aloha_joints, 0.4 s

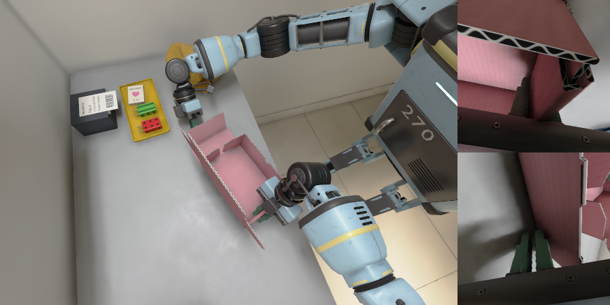R joints 77 40 -51 53 104 -85 -12, 579 -309 19, -4 68 -73, -19 71 68, 7. L joints 101 9 -103 98 49 -87 111, 485 -1 23, 44 12 -89, -26 96 0, 13. Torso joints 430. Base. Camera 629 43 646, -18 -38 -91, -94 34 5
[1.760, 0.152, -1.793, 1.717, 0.852, -1.522, 1.945, 0.12, 1.350, 0.705, -0.884, 0.924, 1.815, -1.478, -0.209, 0.06, 0.430, 0.000, 0.000, 0.000]

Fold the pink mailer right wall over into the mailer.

[1.751, 0.141, -1.811, 1.696, 0.829, -1.522, 1.956, 0.12, 1.322, 0.772, -0.841, 1.114, 1.833, -1.430, -0.077, 0.42, 0.429, 0.000, 0.000, 0.000]
